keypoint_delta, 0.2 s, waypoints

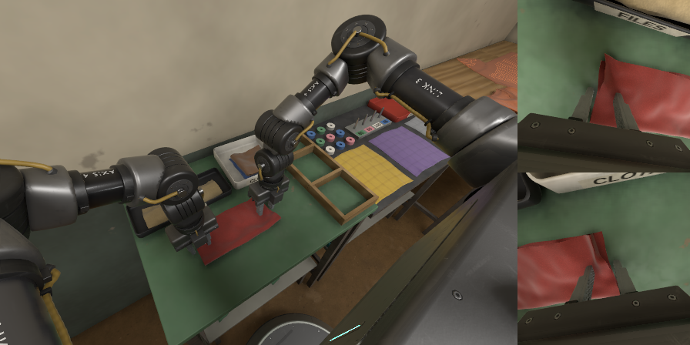R 48 602 404, -3 100 -2, 82 4 58, 34. L -132 602 279, 3 100 2, 81 -4 58, 35. Base. Camera 615, 3 74 67, 100 -5 0

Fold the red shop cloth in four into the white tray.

R499503501498500496505500501 L500503500496500498503500503
